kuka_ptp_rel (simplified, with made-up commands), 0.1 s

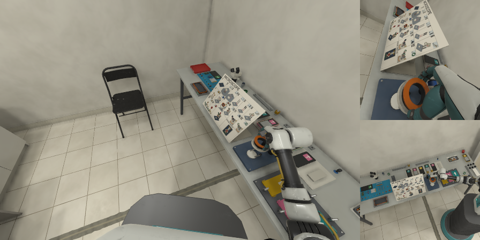R joints 9 30 100 24 -71 10, 487 -400 172, -1 -2 -100, 100 -9 -1, 75, tips 15 1 124, 23 91 125, 6 92 125, -10 43 56, -22 42 51. Torso joints 444. Base. Camera 69 3 783, 65 7 -76, 10 -99 0

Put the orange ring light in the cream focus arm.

PTP_REL {A1 -0.03, A2 -0.13, A3 -0.45, A4 -0.06, A5 0.44, A6 -0.21}
GRIP(60.5)
